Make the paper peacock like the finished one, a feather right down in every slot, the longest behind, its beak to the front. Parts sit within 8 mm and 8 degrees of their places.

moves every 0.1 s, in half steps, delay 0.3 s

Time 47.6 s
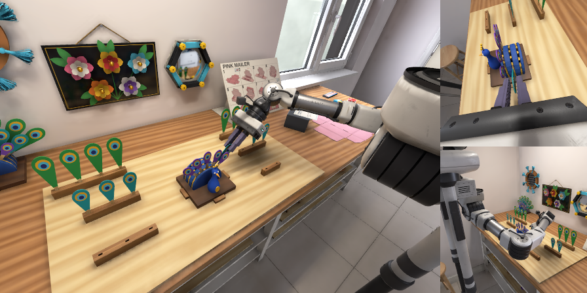C536 R516603386442570459441500581020e631562370

R537466531506500490500
R541470538514500480500
R539478541520500474500
R539484544521500473500
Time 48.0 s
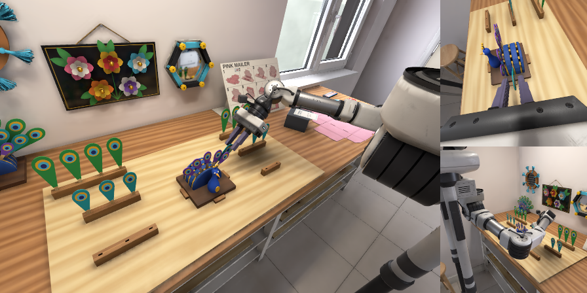C536 R520600389444572459441500581020e633558370

R540486547520500470500
R541488552520500470500
R545492554522500471500
R547496558521500473500
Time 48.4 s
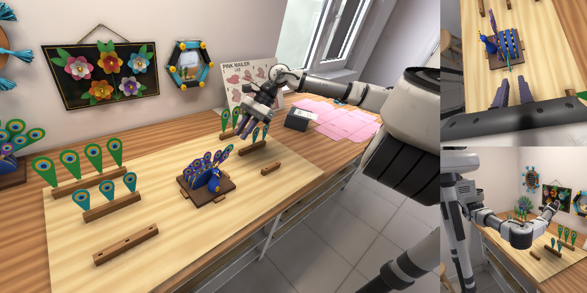C536 R530595399461587472441500581020e632544373

R546502557521500473500
R542510555522500471500
R539520548520500470500
R534528541519500472500
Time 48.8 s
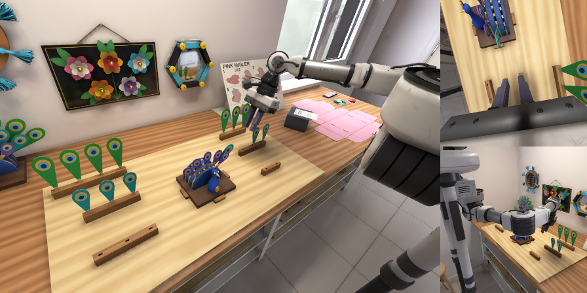C536 R538594409477596484441500581020e629532375

R524538530515500479500
R511548516509500489500
R502542504
R500522500
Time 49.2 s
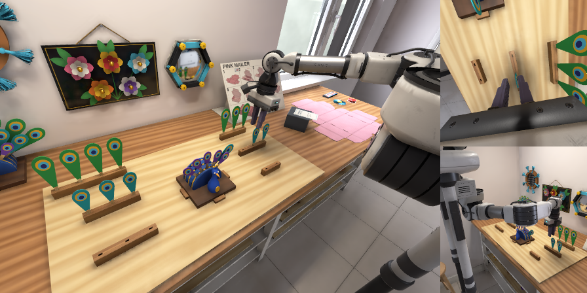C536 R546600420499600499441500581020e625527378

hold
hold
R500500500500500500480
hold
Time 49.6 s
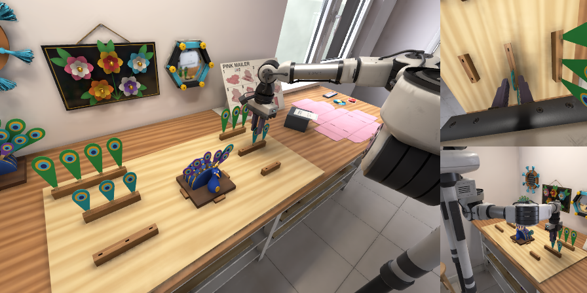C536 R547606420500600500441500581020e624529378

hold
hold
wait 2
R500494500
R500466500
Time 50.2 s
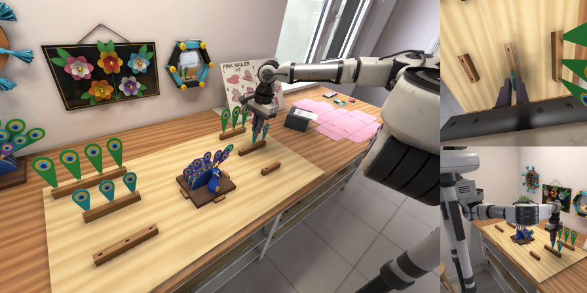C536 R547606420500600500441500581001e624529378

R496438495499500502500
R473434470494500510500
R448446442487500518500
R429462428481500524500
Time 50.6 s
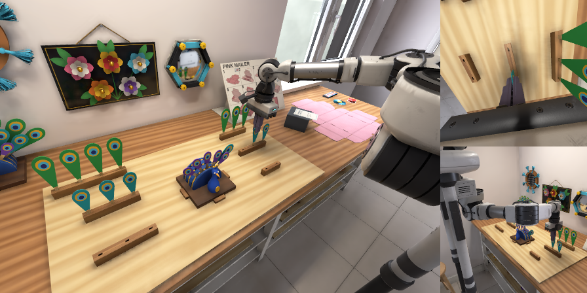C536 R547601420500600500441500581001e624526378

R418476426479500527500
R412488428479500527500
R414494429479500527500
R421500426479500527500
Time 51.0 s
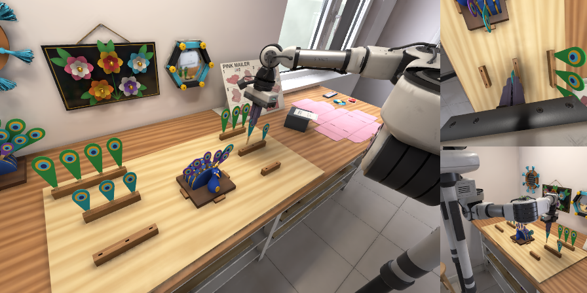C536 R533590406484598488441500581001e625527378

R433502424482500527500
R456500433485500521500
R477498447489500515500
R490498469495500509500
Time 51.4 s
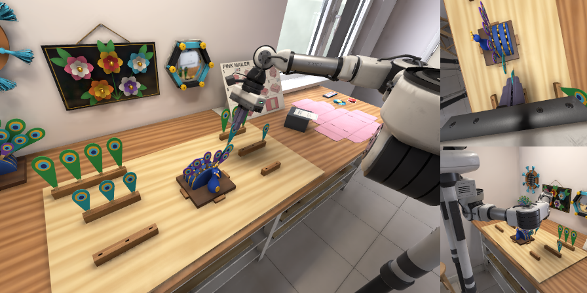C536 R518590393468592476441500581001e623537380

hold
hold
hold
hold
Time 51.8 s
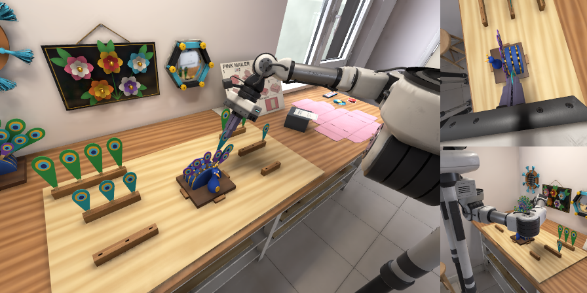C536 R513589383459587471441500581001e624541379

R493514496
R486528492
R484534488
R485530489
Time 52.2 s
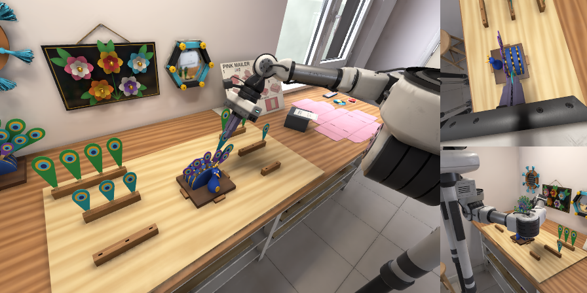C536 R513590383459587471441500581001e624541379

R491520492
hold
R498504499
hold
